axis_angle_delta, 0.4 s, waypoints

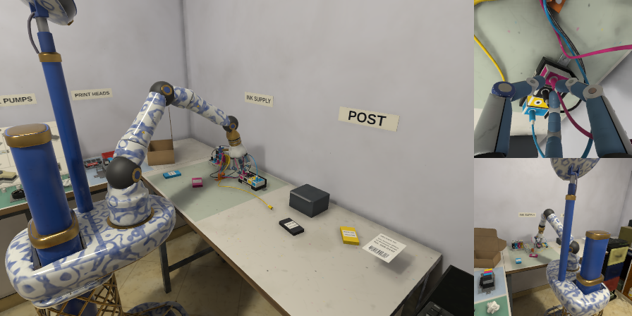R 627 72 72, 28 0 -96, 96 0 28, 14, tips 0 -21 146, 9 7 144, -9 9 144. Base. Camera -145 -893 602, 57 74 -36, 79 -61 0

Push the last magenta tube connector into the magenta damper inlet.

position: 0.0 0.1 -1.6; rotation: 0.12 0.99 0.04 1.2; gripper: 0.0; index: -1.3 -0.3 -0.6; middle: 1.2 -0.4 -0.5
base: 0.0 0.0 0.0
